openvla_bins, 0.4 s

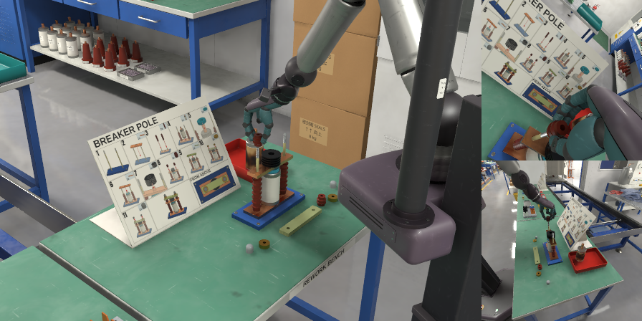R 46 -62 1578, -1 88 48, -76 -32 57, 18, tips 15 29 124, 23 62 125, 7 62 125, -11 42 56, -22 42 51. Camera 1756, 1 -88 -48

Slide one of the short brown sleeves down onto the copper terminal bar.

128 145 137 128 128 128 9 128 128 128 128 128 128 128 128 128 128 128 128 128 128 128
